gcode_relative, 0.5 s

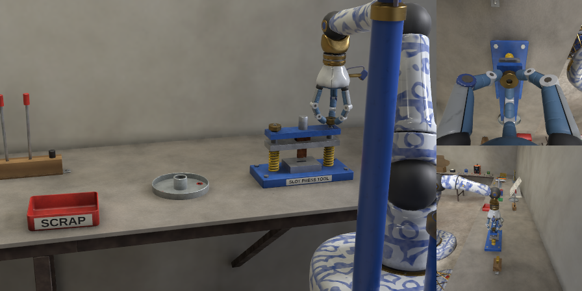R 536 -39 162, 0 0 -100, -87 50 0, 27, tips 0 -22 145, 18 11 145, -18 11 145. Base. Camera -1044 708 657, 92 -25 -32, -26 -97 0

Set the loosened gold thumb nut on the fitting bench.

G91 G1 X0.6 Y-0.2 Z23.2 A0.0 B0.0 C0.0 S12.0
